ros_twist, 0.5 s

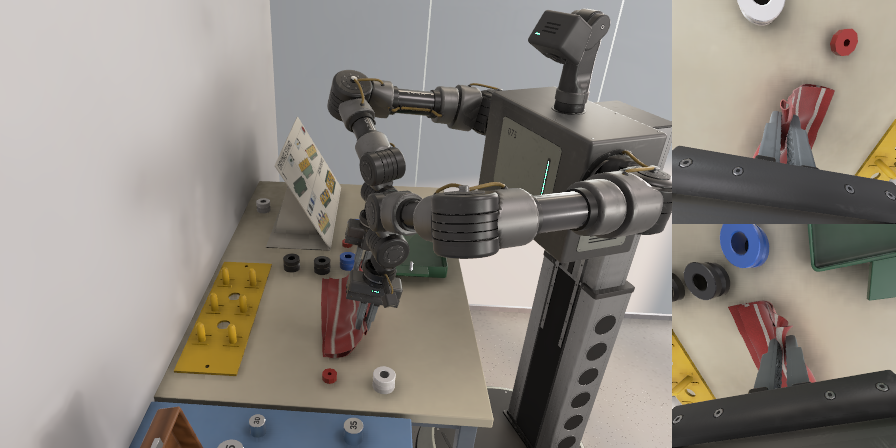R 464 -135 75, 20 -6 -98, -93 30 -21, 7. L 523 73 71, 20 -5 -98, 94 -28 21, 9. Base. Camera 829 931 838, -24 -84 -49, -96 27 0

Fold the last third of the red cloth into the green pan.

right_twist: {linear: {x: 0.000, y: 0.000, z: 0.000}, angular: {x: 0.00, y: 0.00, z: 0.00}}
right_gripper: {position: 0.005}
left_twist: {linear: {x: 0.001, y: 0.001, z: 0.003}, angular: {x: 0.00, y: 0.00, z: 0.00}}
left_gripper: {position: 0.004}
cmd_vel: {linear: {x: 0.000, y: 0.000}, angular: {z: 0.000}}
